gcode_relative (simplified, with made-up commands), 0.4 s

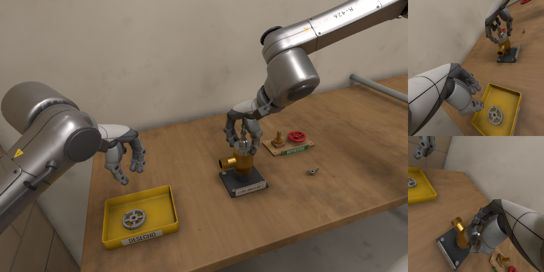R 537 42 127, 0 0 -100, 92 40 0, 42, tips 14 20 134, 26 78 135, 6 79 135, -11 47 60. L 504 324 152, 0 -1 -100, -78 63 0, 25, tips 15 -30 135, 25 -71 135, 7 -71 135, -11 -43 71. Base. Camera 57 262 510, 81 -20 -55, -29 -96 -7

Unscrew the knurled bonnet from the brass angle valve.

T1 G91 G1 X-0.8 Y0.4 Z0.0 A0.0 B0.0 C-1.5 S45.1
T1 M100 (thumb) -1.1 -14.9 2.1
T1 M100 (index) 1.7 8.8 0.8
T1 M100 (middle) 0.2 9.1 2.2
T2 G91 G1 X0.0 Y0.0 Z0.0 A0.0 B0.0 C0.0 S25.0
